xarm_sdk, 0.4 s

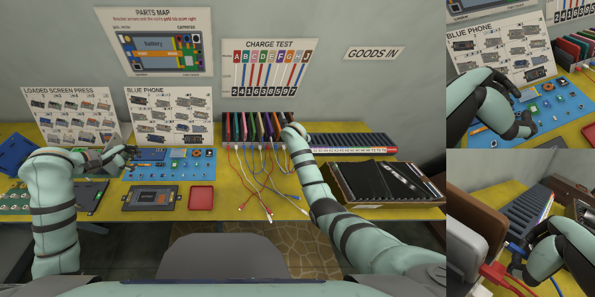R 577 -369 879, 40 -3 -92, 5 -100 6, 0, tips 16 30 90, 16 44 91, 5 38 52. L 377 285 1013, 3 -57 -82, -100 -4 0, 14, tips 14 -21 91, 14 -58 91, 6 -37 62. Base. Head 0 49. Camera 98 0 1442, 62 0 -79, 0 -100 0
right.set_servo_cartesian([577.3, -368.8, 878.8, 176.2, -23.1, 4.5])
right.set_gripper_position(0)
right.move_thumb(15.5, 29.5, 90.1)
right.move_index(15.9, 44.2, 91.3)
right.move_middle(5.4, 38.4, 51.7)
left.set_servo_cartesian([377.3, 284.9, 1012.5, -179.8, -35.0, -87.7])
left.set_gripper_position(147)
left.move_thumb(14.0, -20.8, 90.6)
left.move_index(14.1, -57.8, 91.4)
left.move_middle(5.5, -36.9, 61.9)
base.move(0.0, 0.0, 0.0)
head.move(-0.2, 48.7)

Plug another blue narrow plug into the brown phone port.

right.set_servo_cartesian([577.8, -366.4, 878.1, 182.7, -18.6, -2.8])
right.move_thumb(17.5, 38.6, 86.1)
right.move_index(17.9, 36.2, 86.3)
right.move_middle(5.4, 37.5, 52.7)
left.set_servo_cartesian([377.7, 285.2, 1012.3, -179.8, -35.0, -87.6])
left.set_gripper_position(153)
left.move_thumb(14.1, -20.7, 90.6)
left.move_index(14.1, -57.9, 91.4)
left.move_middle(5.6, -37.0, 61.8)
base.move(0.0, -0.1, 0.0)
